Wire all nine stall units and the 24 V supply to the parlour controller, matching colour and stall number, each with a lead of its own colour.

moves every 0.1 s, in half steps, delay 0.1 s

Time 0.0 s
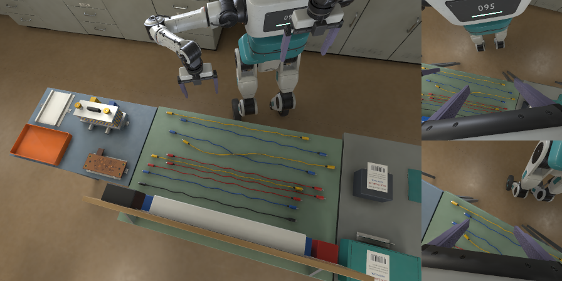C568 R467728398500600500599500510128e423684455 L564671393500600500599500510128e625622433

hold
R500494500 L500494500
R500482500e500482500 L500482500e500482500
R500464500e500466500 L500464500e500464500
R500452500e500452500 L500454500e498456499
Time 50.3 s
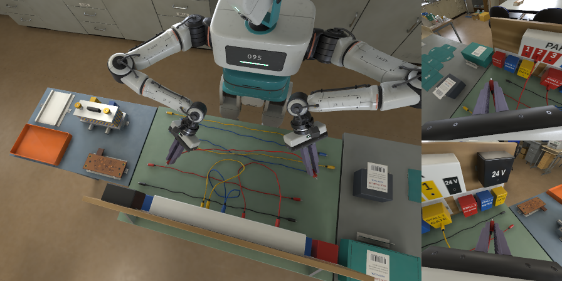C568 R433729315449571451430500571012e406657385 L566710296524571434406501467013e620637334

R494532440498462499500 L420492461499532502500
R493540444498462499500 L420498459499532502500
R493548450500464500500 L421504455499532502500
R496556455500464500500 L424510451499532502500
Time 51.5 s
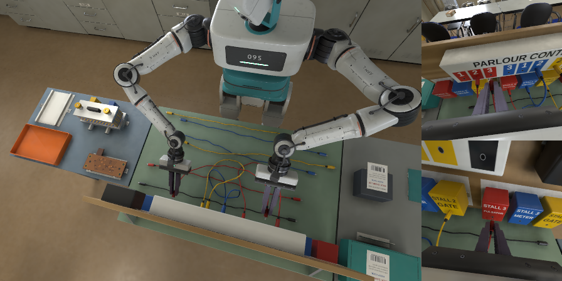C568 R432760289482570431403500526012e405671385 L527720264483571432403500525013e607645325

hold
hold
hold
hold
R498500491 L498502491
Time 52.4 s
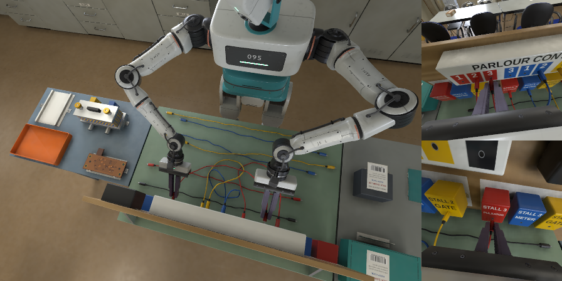C568 R431761286482570431403500526012e406672383 L526720261483571432403500525013e606646325

R494496477 L496496478
R492494471 L494496471
R491494466 L493496467
L492496471496500501500
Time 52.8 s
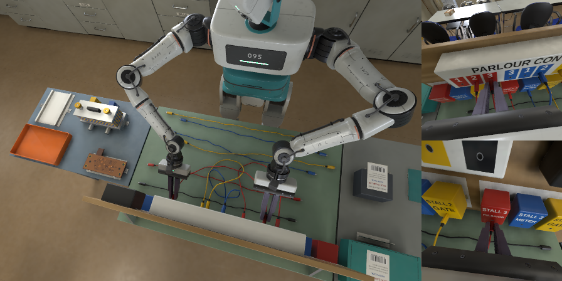C568 R431761285482572433403500526012e408671381 L526720260482572433403500525013e605647324

R493494475 L494496476
hold
hold
R497496489 L497498489
R500500500 L500500500
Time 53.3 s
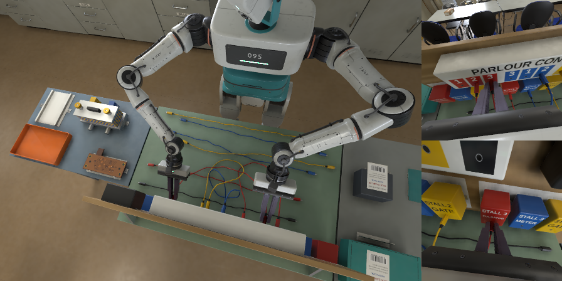C568 R430761284482572433403500526012e408671381 L525720259483572433403500525013e604647324

R501500502 L501500502
L501500502
R500498500500500500500
hold
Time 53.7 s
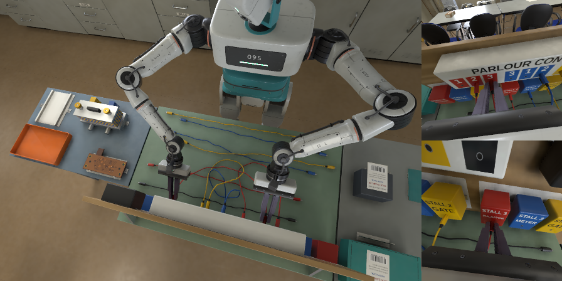C568 R430761284482570431403500526012e407672382 L525721259482571431403500525013e606647324

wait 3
R501498502
R501498504
hold
hold
R500498500
hold
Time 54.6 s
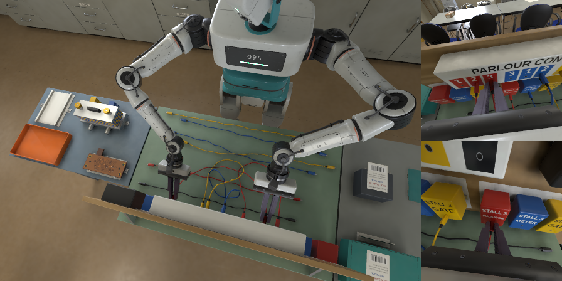C568 R430761284482570431403500526012e407672382 L525721259482570431403500525013e606647324

hold
hold
R499498502500500500510 L501500502502500501510
R499498502500500500508 L501500502502500501508
hold
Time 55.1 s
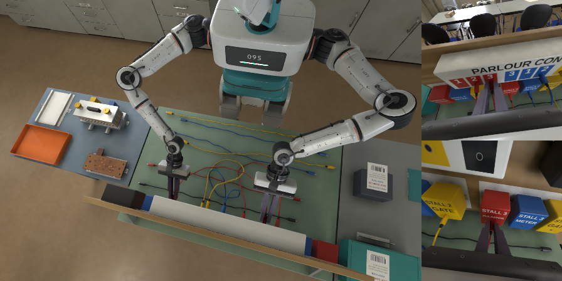C568 R430761284482571432403500525012e407672382 L525720259482571432403500526013e606647324

hold
hold
hold
R503498505 L502496507
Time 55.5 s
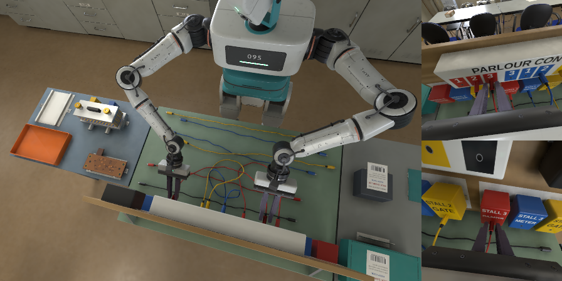C568 R430761284482571431403500526020e407672382 L526721259482571432403500525021e606647324

R505488518 L506486523
R505474533500504500500 L514472539498494499500
R505466547498512499500 L523458557499484502500
R504462553498522499500 L532456561499476502500
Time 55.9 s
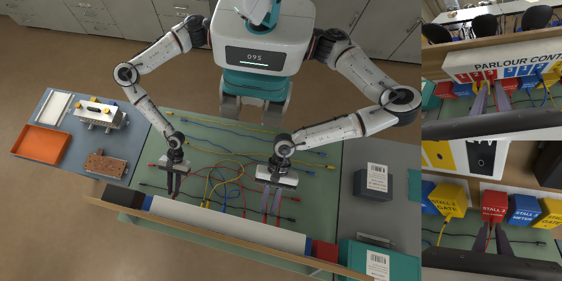C568 R431757290480570432404500528020e405670385 L528716266484570431402500522021e608645326

R500466550498530499500 L542462549499470502500
R493472546499536498507 L549476526499468504507
R484478543499538498500 L554500501499470504500
R474482538498536499500 L552524486499470502500
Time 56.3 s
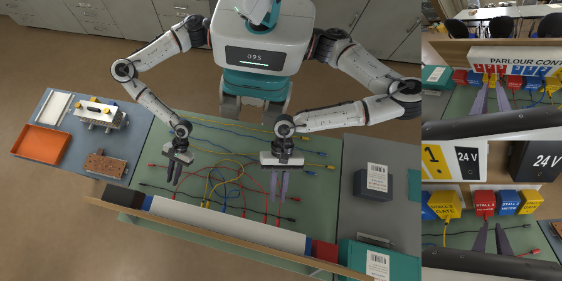C568 R430749301466570437413502550020e403669388 L537709274497569428400497501021e611641328

R466488532498536499500 L542546483499468502500e480514488
R457496527499538498500 L529558487499470504500
R451502519499536498500 L519564493499470504500
R451508511498536499500 L516566494499470502500
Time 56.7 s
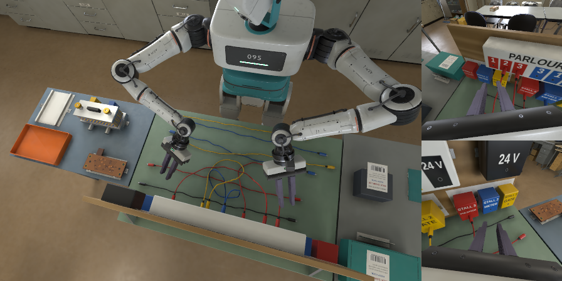C568 R422747308450569448431505572027e404669387 L546720271512569429403494477028e608644326

R451512505498536499500e514506479 L512566495499470502500
R449514502496536499500 L511568497499470504500
R450516500496536499500 L511568497499470504500
R451522498499536498500 L509566496499472504500
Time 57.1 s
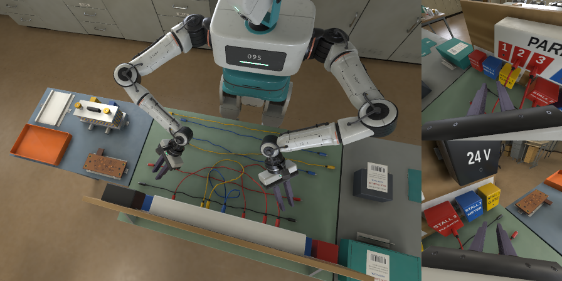C568 R411750309438569462454507588027e406671384 L549735270527569433411491455028e599654321

R454524495499536498500 L509566492499472504500
R457526492496536499500 L509566490499470504500
R460530488496536499500 L510566488499470504500
R463532485498534499500 L511562484499472504500
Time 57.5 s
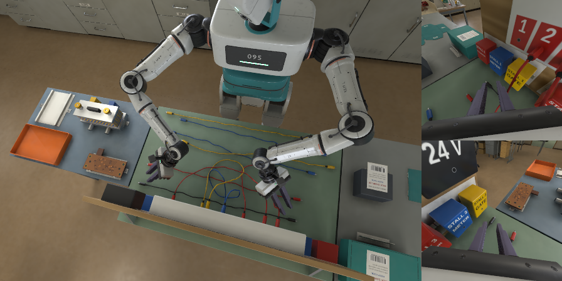C568 R401756307431569480481509598027e410676379 L551750269540570440424489436028e590665319

R469532483498532499500 L509558482499474504500
R477528485496528499500 L507548483499478502500e465534505
R484520489498520499500 L506534487498484501500
R492512491498512499500 L505520491498492501500
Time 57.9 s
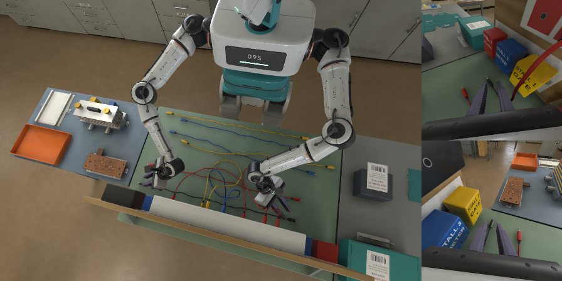C568 R394762304429570496504511599027e419682372 L553762265550570448438487423028e582675320

R497506495
hold
hold
L501500498502498501500
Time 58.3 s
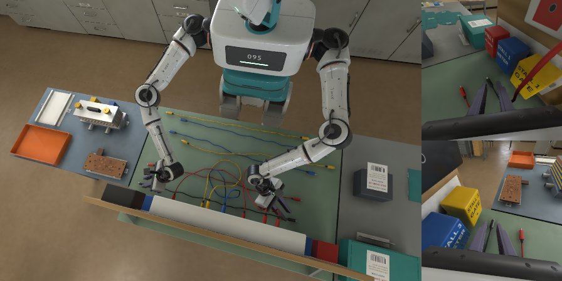C568 R394764303429570498508511599027e422684370 L553763264550570449440486422028e580677320

hold
L500500500500500500500
hold
L500500500
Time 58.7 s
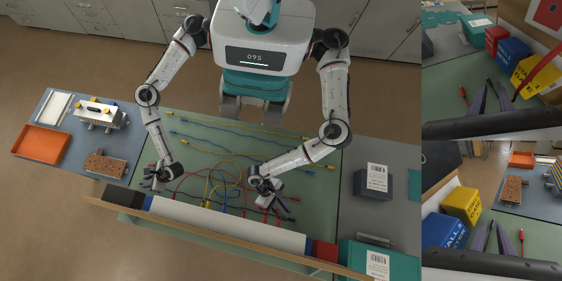C568 R394764303429570497508511599027e421684370 L553763264550570449440486421028e580677320

R496504501500500500494 L503504497500500500497
R483512501 L516512488
R473522501500498500500 L526522482
R473530501 L524530482
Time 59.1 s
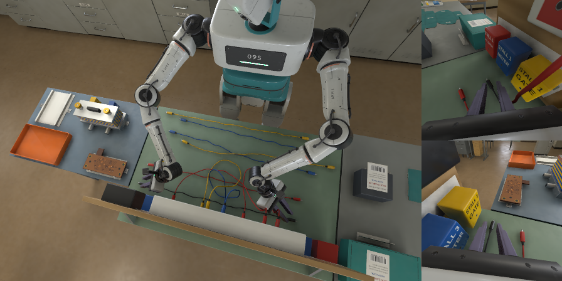C568 R391765303429570497507511599027e421685370 L556765262550570449440485421028e581678320

R481532501500498500500 L518532487
R490526499 L511526491
R496518499 L505518497
L500508500
